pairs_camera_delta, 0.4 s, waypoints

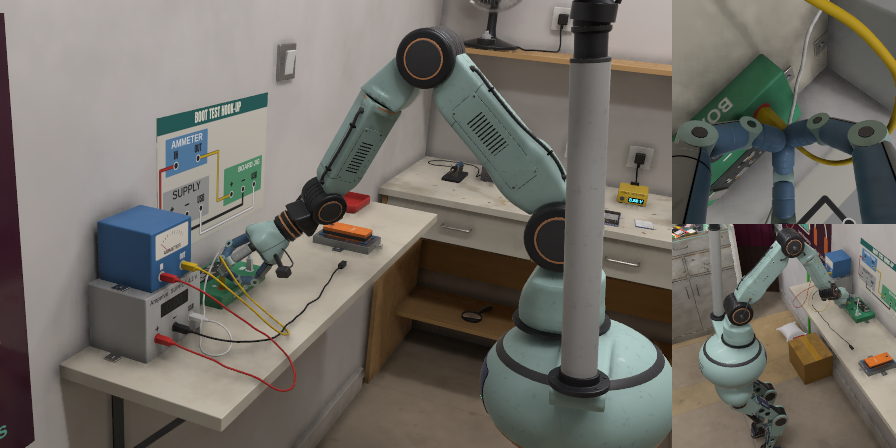R -226 100 1452, -81 58 11, -58 -74 -33, 1, tips 0 -8 130, 9 4 134, -8 4 134. Base. Camera 644, 7 -94 -33

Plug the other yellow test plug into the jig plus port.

position x=-1 y=+1 z=+1 grip=-1 thumb thumb_x=+0 thumb_y=+1 thumb_z=-1 index index_x=-11 index_y=-5 index_z=-7 middle middle_x=+11 middle_y=-6 middle_z=-8 | base forward=+0 left=+0 turn_left=+0.0
